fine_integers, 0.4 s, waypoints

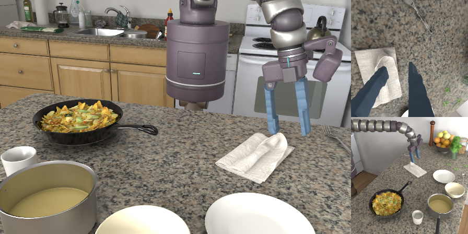R 708 409 1004, 9 29 -95, 31 90 30, 62. Camera 1511 262 1349, -89 -21 -39, -24 97 3
70832,40881,100420,4964,30198,4670,6222

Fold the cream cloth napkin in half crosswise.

69589,37947,98762,5633,29645,1887,6762
